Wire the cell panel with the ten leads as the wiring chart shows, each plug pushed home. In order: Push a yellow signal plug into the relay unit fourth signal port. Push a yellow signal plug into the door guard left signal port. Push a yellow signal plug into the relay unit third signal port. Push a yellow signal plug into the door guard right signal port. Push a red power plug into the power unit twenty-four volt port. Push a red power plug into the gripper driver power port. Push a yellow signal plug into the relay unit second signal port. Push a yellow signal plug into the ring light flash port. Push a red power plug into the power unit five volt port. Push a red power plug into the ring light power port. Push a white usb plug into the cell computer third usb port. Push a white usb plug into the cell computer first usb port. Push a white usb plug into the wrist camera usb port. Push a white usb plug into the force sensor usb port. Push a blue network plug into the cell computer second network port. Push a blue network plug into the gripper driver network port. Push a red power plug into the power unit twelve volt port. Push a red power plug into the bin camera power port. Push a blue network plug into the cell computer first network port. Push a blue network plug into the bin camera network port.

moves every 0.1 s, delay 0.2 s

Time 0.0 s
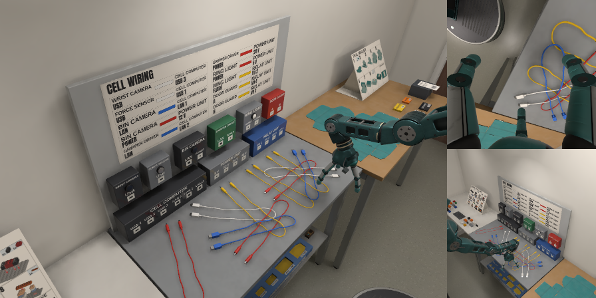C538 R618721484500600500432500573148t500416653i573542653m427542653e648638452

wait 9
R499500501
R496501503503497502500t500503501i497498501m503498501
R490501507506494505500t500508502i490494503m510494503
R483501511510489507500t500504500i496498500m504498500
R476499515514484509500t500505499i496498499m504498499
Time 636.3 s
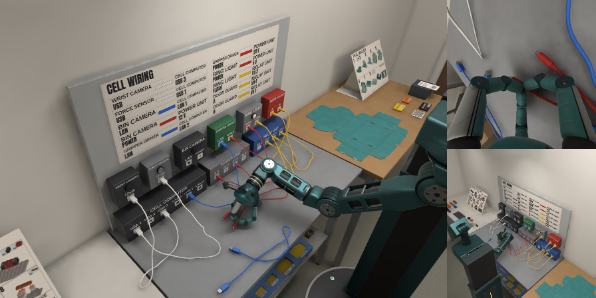C538 R513740443463583458554556563005t500493633i511506637m488507637e598711442

R500499500i489494491m511494492
Rt500504498i488493491
Rt500505498i487493490m512493491
R504499500500501500500t500506497i486492489m513493490
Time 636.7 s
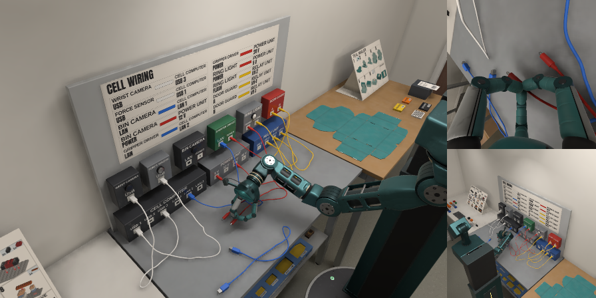C538 R513736443463583458554556563001t500494633i509505636m491505636e598711443

R511498501500503500500t500506496i486492488m514492489
R522496505499508501500t500507495i485491487m515491488
R533494508498515502500
R540492511498520502500t500508494i483490485m516491486
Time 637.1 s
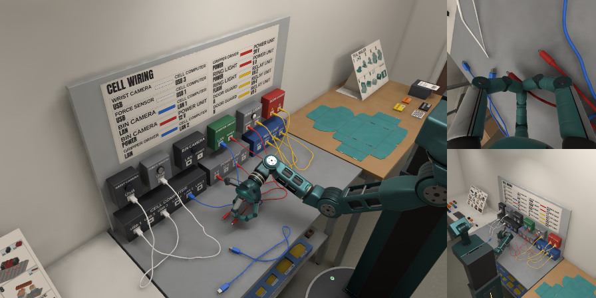C538 R515736443463583459555556562001t500494634i509505637m491505636e600713442

R543491515498524502500t500509494m517490485
R541491519498526503500i482490484
R538492524498526504500
R533493528499524503500
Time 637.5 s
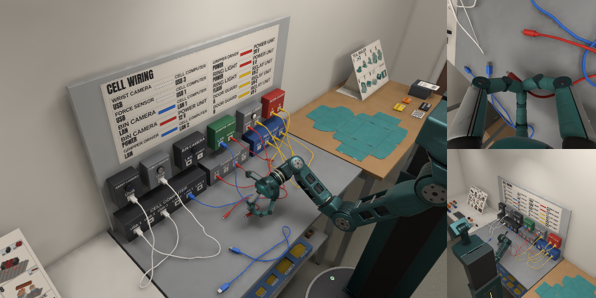C538 R531733449450581469569559542001t500495634i509505637m491505637e617727436

R528493530500521502500
R522495526500515502500
R514497518500509501500t500509493m518490484
R507498510500504500500
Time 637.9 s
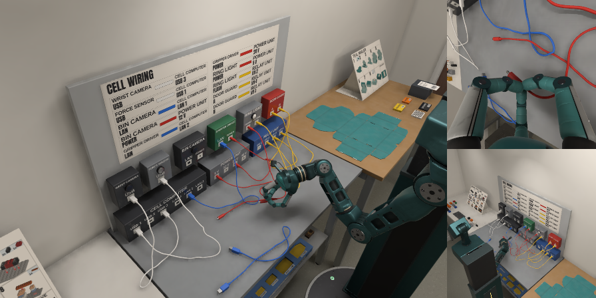C538 R545729462438577489576563514001t500495634i509505637m491505637e630734431

hold
hold
hold
R500500500
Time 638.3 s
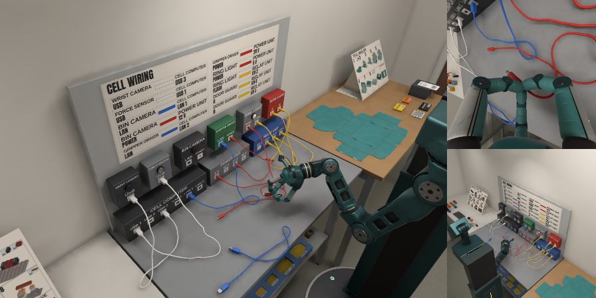C538 R549728467436577494576564507000t500495634i509505637m491505637e632734431

R501500501 B501500500
R502500502 B503500500
R503500503 B504500500
R503500503 B505500500
R504500504 B506500500
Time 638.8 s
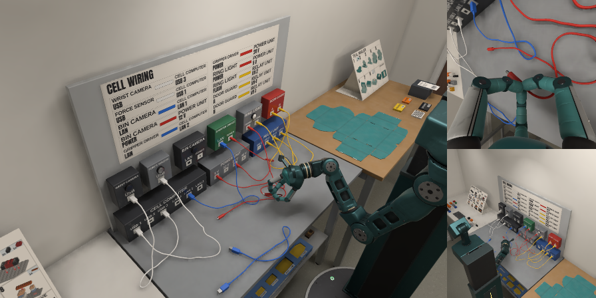C538 R549728467436577494576564508000t500495634i509505637m491505637e632734431

R506500505 B507500500
R506500506 B508500500
R507500507 B510500500
R508500508 B511500500
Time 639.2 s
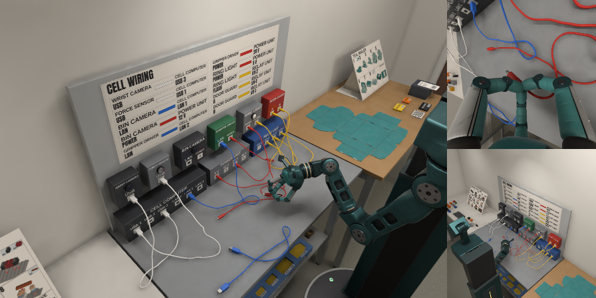C538 R549728467436577493576564508000t500495634i509505637m491505637e631734430

R508500508 B512500500
R508500509 B512500500
R509500509 B513500500
R510500510 B514500500
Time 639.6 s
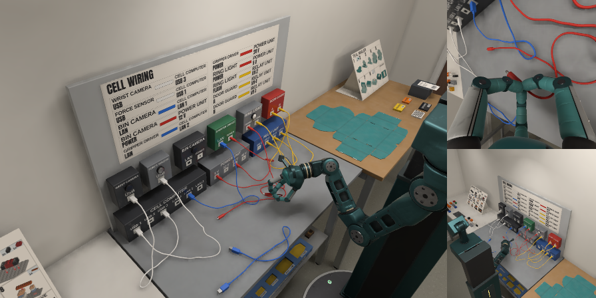C538 R549728467436577494576564508000t500495634i508505637m491505637e629734428

R511500510 B515500500
R511500510 B515500500
R511500511 B516500500
R511500512 B516500500
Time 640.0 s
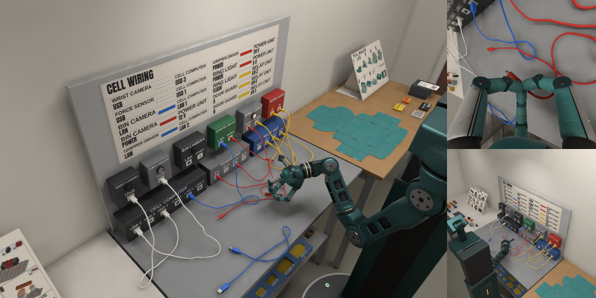C538 R549728467436577494576564508000t500495634i508505637m491505637e626734426

R512500512 B517500500
R512500511 B517500500
R512500512 B517500500
R512500512 B517500500
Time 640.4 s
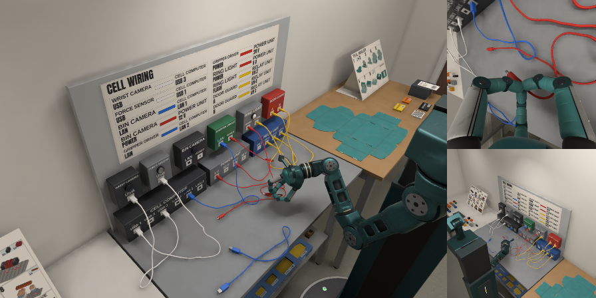C538 R549728467436577493576564508000t500495634i508505637m491505637e622733423

R512500512 B517500501
R511500511 B516500501
R511500511 B516500500
R512500512 B516500500
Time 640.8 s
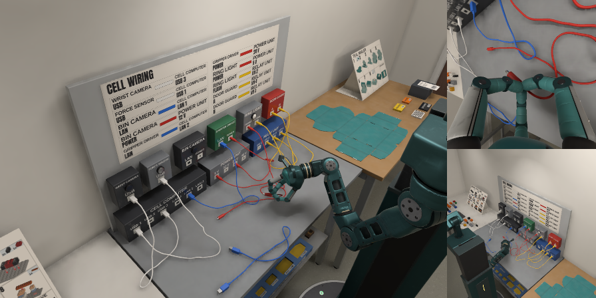C538 R549728467436577493576564508000t500495634i508505637m491505637e619732421

R511499511 B515500500
R510499510 B515500500
R510500510 B514500500
R510500509 B513500500
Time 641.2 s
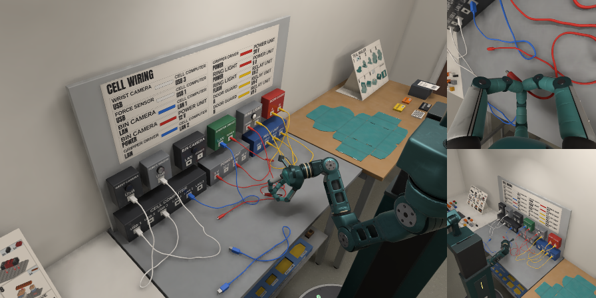C538 R549728467436577493576564508000t500495634i508505637m491505637e616731419

R509500509 B513500500
R508500509 B512500500
R507500508 B511500500
R507500506 B510500500
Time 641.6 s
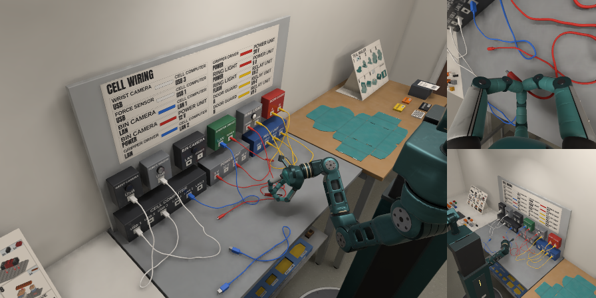C538 R549728467436577493576564508000t500495634i509505637m491505637e613729417

R507500506 B509500500
R506500506 B507500500
R505500505 B506500500
R504500504 B505500500
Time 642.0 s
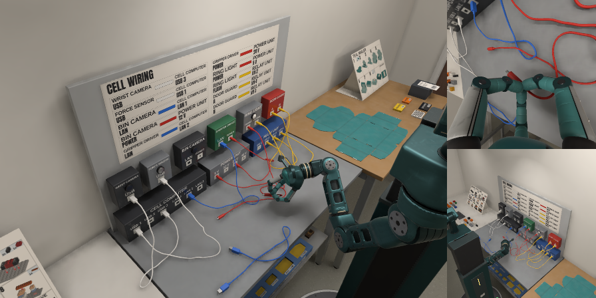C538 R549728467436577493576564508000t500495634i509505637m491505637e611728416

B504500500
R501500501 B503500500
R501500501
hold
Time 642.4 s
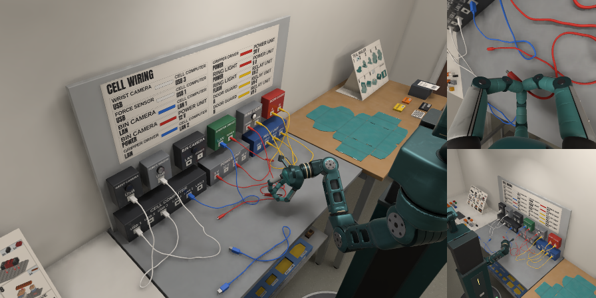C538 R549728467436577493576564508000t500495634i509505637m491505637e610728416

Rt500510493
hold
Ri482490484
hold
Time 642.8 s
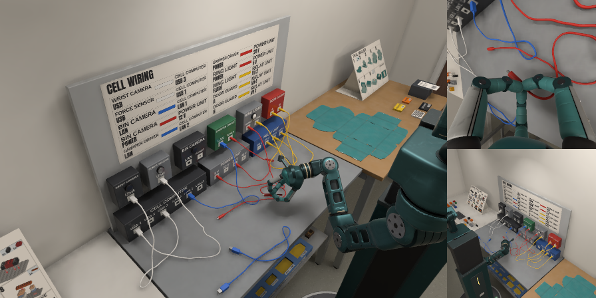C538 R549728467436577493576564508000t500495634i508505637m491505637e610728416

hold
hold
hold
hold
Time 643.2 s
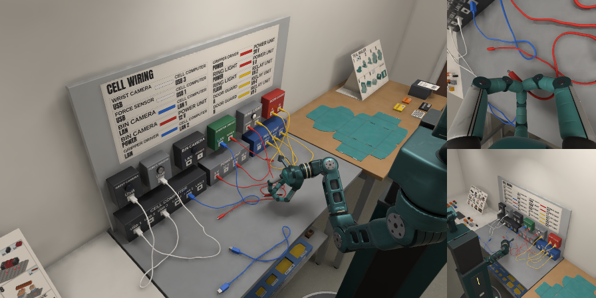C538 R549728467436577493576564508000t500495635i508505637m492505637e610728416

R497500506500502500500
R494501513500506500500
R490502523500512499500
R485503531500519499500i482489483
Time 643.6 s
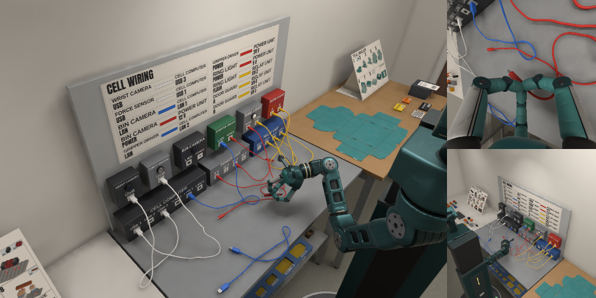C538 R548728468436577494576564507000t500495635i508505637m491505637e610728416

R478504535500527498500
R472506537500533497500
R467507535500535498500
R463508531500535498500
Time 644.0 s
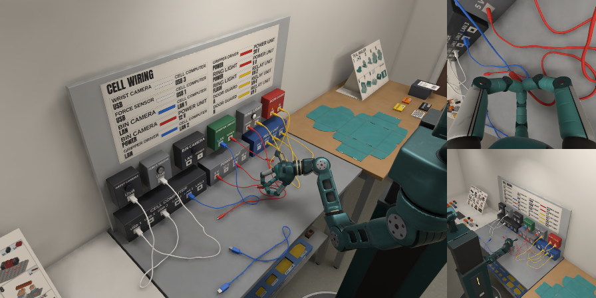C538 R542730481439578511577562485000t500495635i508505637m491505637e606727416

R460510528500532498500
R460511525501526499500
R468509520502515500500
R477505517502506500500
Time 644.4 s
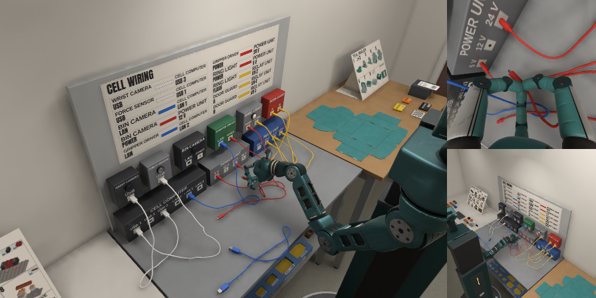C538 R526734495454581536562559448000t500495635i508505637m491505637e594725414

R486502513
R491501509
R495501505
hold
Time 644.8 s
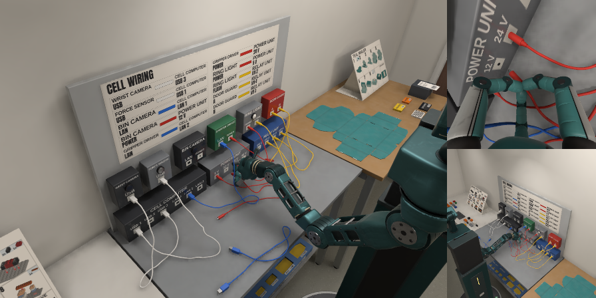C538 R515737503460581543555559441000t500495635i508505637m491505637e586720417

hold
hold
hold
R500499500501500502500
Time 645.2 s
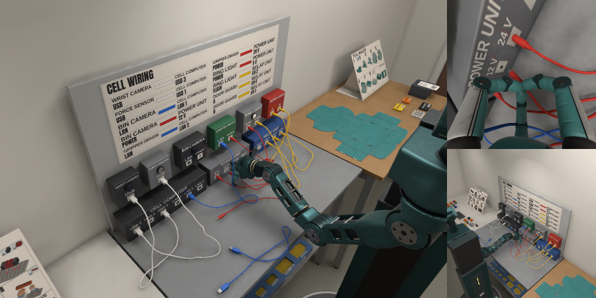C538 R514737504460580544555559441000t500495635i509505637m491505637e585719418

R499499501503499504500
R498500502505499505500
R498500502506498506500
R497500503505498505500
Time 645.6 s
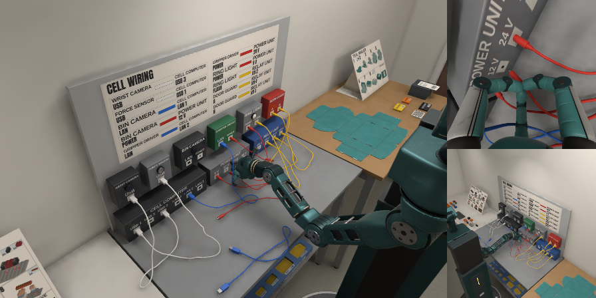C538 R514737505457578545554562443000t500495635i509505637m491505637e586720417

R497499504503499503500
R496499504502500501500
R496500503
R497500503
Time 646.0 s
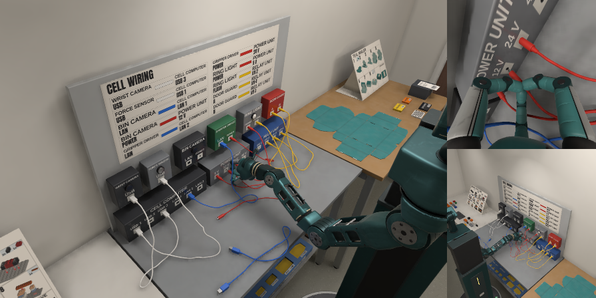C538 R512737506451572549550569449000t500495635i509505637m491505637e587721416

R497499503t500510492
R496499504
R495499505
R494499506
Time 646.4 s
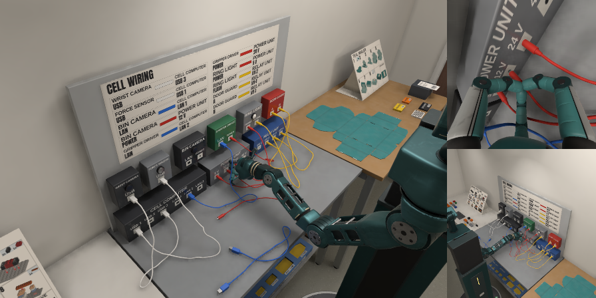C538 R511737507451572550550570449000t500495635i508505637m491505637e586720417

R494499507
R494500506
R496499504500500501500
hold
